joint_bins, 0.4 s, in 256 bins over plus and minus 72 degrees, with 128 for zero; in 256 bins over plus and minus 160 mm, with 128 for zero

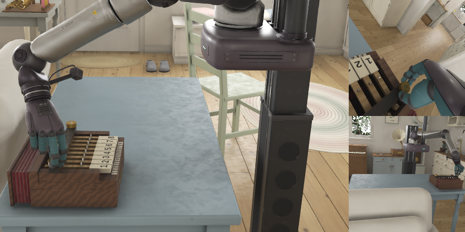R joints -52 83 -52 66 -83 -81 48, 514 343 903, 1 0 -100, -43 91 -1, 19, tips 16 30 124, 25 64 126, 6 64 125, -10 40 59, -21 40 53. Torso joints 835. Base. Camera 296 1425 1431, -5 -93 -36, -100 4 2

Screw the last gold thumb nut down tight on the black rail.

110 118 133 159 163 175 164 11 127 126 128 128 129 128 128 129 128 128 129 127 128 128 128 128 128 128 128
